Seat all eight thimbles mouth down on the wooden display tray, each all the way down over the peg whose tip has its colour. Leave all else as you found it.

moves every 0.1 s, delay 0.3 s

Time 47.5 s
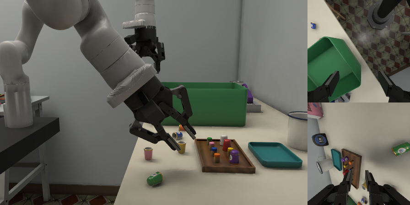C511 R511542376558579518419557512031e418417346 L493519490501600492421506560085e421411510

R481504478518524521500e500500496
R482508480516523520500e505504496
R485509483512519516500e507505499
R491507489507511510500
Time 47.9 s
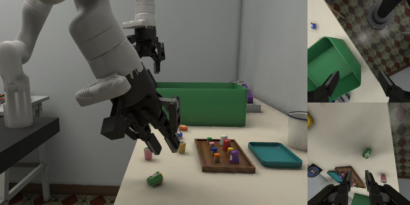C511 R501542365540588527422517560031e415415342 L493519490501600492421506560085e421411510

R496504497504505505500
R499502498501502502500
R499501499500501501500
hold
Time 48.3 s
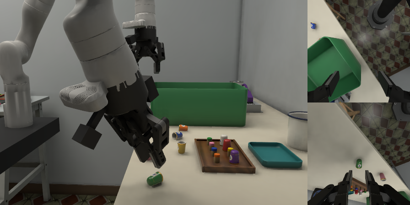C511 R498545361532590530431501573031e417417341 L493519490501600492420506560085e421411510

hold
hold
R500505500500501500500
R499511500500502500500
R498516501
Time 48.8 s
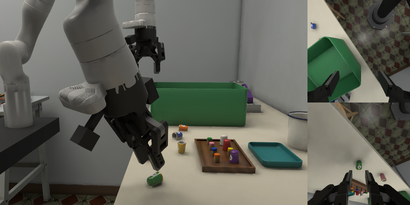C511 R498545361532590530432500573031e417417341 L493519490501600492420506560085e421411510

R500515500500501500500
R500513500
R500509500500500499483
R500505500
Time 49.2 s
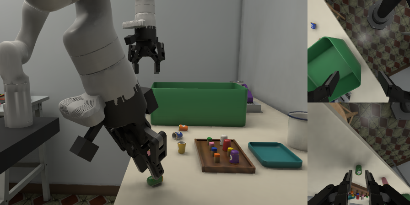C511 R497552361532590529434500575031e420419340 L493519490501600492420506560085e421411510

R500502500
R500500500
hold
hold
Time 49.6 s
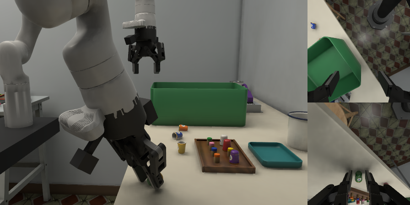C511 R497554361533590529434500575027e422420339 L493519490501600492420506560085e421411510

R500500500500500500493
hold
hold
R500495500
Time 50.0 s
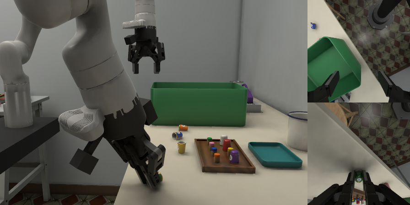C511 R497554361533590529434500575017e422420339 L493519490501600492420506560085e421411510

R501489501
R504478505497495496500
R507472509494488492500
R510478514490482487500
R513491518487477484500e494497493
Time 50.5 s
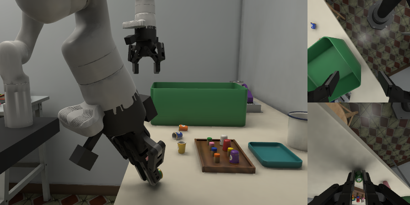C511 R498549362534589529431503573017e419418340 L493519490501600492420506560085e421411510

R514499522484474482500
R517499522482474480500
R516501524480473479500
R516501523478473479500
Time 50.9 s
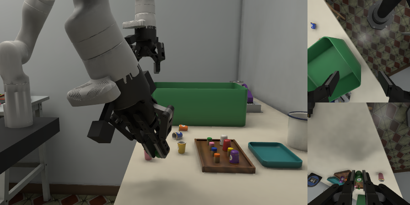C511 R503543368544586526417528548017e415416340 L493519490501600492420506560085e421411510

R517501524477474480500
R517502525475475481500
R516502525473477481500
R517501524472478481500
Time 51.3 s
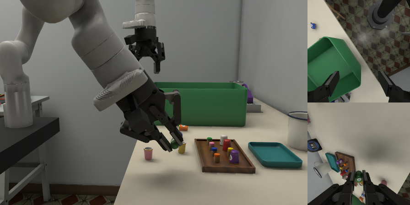C511 R510542378560577521421561498017e420419342 L493519490501600492420506560085e421411510

R517502524471479483500
R517502523470480483500
R516502524468481483500
R517502524467482484500
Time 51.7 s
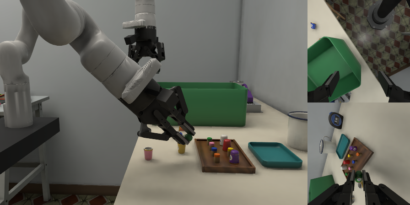C511 R518543389573566516451568446017e424422363 L493519490501600492420505560085e421411510

R517501524468484485500
R516501521469487485500
R513501518473490488500
R510500514479493491500
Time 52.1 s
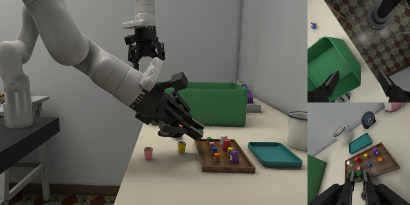C511 R526543401585552510490534407017e423431390 L493519490501600492420505560085e421411510

R507500508486496494500
R503501505493498497500
R501501502497499499500
hold
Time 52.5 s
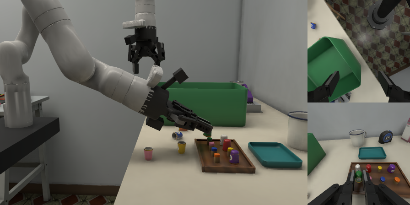C511 R531543407590543506504505400017e420442409 L493519490501600492420505560085e421411510

hold
hold
R500501500500500498500
R500502501500500496500
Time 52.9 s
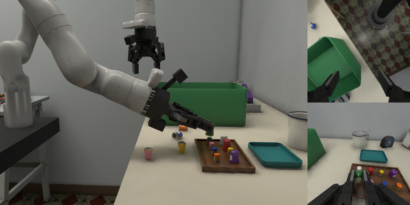C511 R531544408591541505506500400017e419443410 L493519490501600492420506560085e421411510

R499505501500500496500
R500505501
R500506499
R500505500
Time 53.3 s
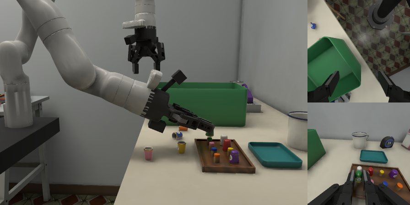C511 R531544408592538505506500400017e420446412 L493519490501600492421506560085e421411510

R500506500
R500506500
R500505500
R500505500
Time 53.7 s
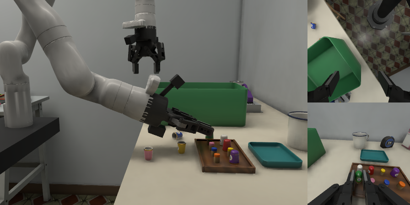C511 R531547408593537505506500400017e421448413 L493519490501600492420506560085e421411510

R500506500500500500510
R500505499500500500508
hold
R501501500
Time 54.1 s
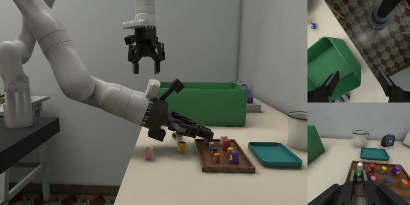C511 R531549408593537505506500400017e422450414 L493519490501600492420506560085e421411510

hold
hold
hold
hold
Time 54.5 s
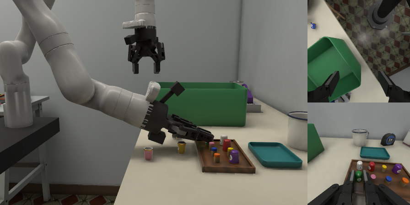C511 R531550408593537505506500400025e423451414 L493519490501600492420506560085e421411510

hold
R500495500e496498503
R499490500502500501500e495491498
R496486498513503505500e501473475
R494487495524507511500
R493489494531509514500
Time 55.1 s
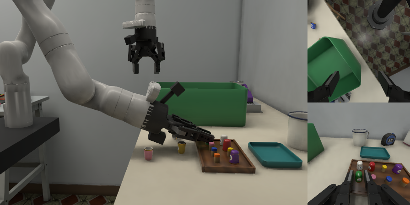C511 R531548409593537506506501400025e421449414 L493519490501600492420506560085e421411510

R491495496534511517506
R491499494533513518500
R492497496532514518500
R491498495531515520500
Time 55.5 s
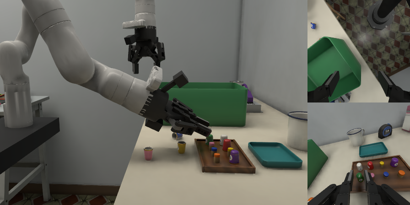C511 R528544406585551512487543411025e425433391 L493519490501600492420506560085e421411510

R491498494530516521500
R491499495529518522500
R491499495527519522500
R492499495525520522500
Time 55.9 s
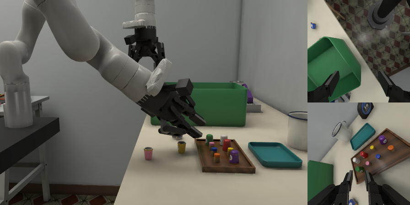C511 R524544404574564520457568440031e427426367 L493519490501600492421506560085e420411510

R492499495523521523500
R492500496521520523500
R493500496519520522500
R493501495516520522500
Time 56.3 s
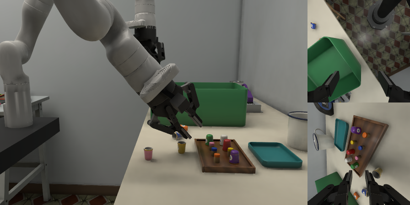C511 R520543402556578529420560493031e426424356 L493519490501600492421506560085e420411510

R493501497514520521500
R494503497512519520500
R494505497511517519500
R495505498508514515500
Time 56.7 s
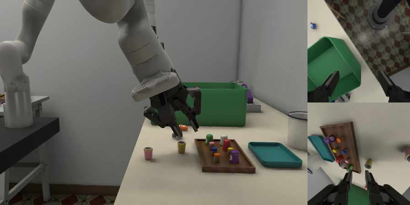C511 R517543400541584535410532528031e427424359 L493519490501600492420506560085e421411510

R497504498504510510500
R498502499502505506500
R500501499501502503500
R500501499
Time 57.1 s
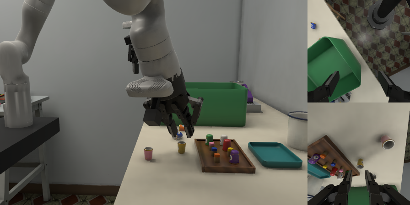C511 R515544399528588539415504553031e430427362 L493519490501600492420506560085e421411510

hold
hold
hold
R500505500
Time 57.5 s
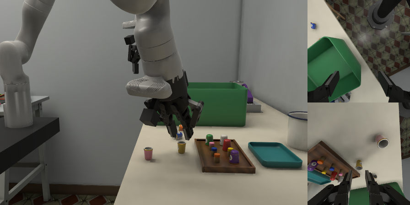C511 R515545398526588539417500556031e430428362 L493519490501600492420506560085e421411510

R500511500501500499500
R499516499
R499515499e507507493
R500511501
R500509500500500500485
